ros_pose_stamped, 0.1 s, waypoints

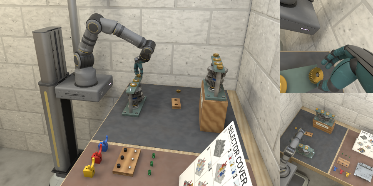R 391 53 987, 1 0 -100, -62 78 0, 33, tips 6 17 104, 20 63 105, 5 62 105. Base. Camera 680 -1293 1478, -19 89 -41, 98 21 0
pose: {position: {x: 0.3907, y: 0.0533, z: 0.9870}, orientation: {x: -0.329, y: 0.944, z: 0.000, w: 0.003}}
gripper: {position: 0.0326}
thumb: {thumb_x: 0.0058, thumb_y: 0.0172, thumb_z: 0.1037}
index: {index_x: 0.0203, index_y: 0.0626, index_z: 0.1055}
middle: {middle_x: 0.0053, middle_y: 0.0622, middle_z: 0.1052}
base: {forward: 0.0000, left: 0.0000, turn_left: 0.000}

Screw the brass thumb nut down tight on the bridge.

pose: {position: {x: 0.3658, y: 0.0523, z: 0.9865}, orientation: {x: -0.328, y: 0.945, z: 0.000, w: 0.001}}
gripper: {position: 0.0375}
thumb: {thumb_x: 0.0138, thumb_y: 0.0122, thumb_z: 0.1047}
middle: {middle_x: 0.0053, middle_y: 0.0622, middle_z: 0.1051}
base: {forward: -0.0001, left: -0.0001, turn_left: 0.000}
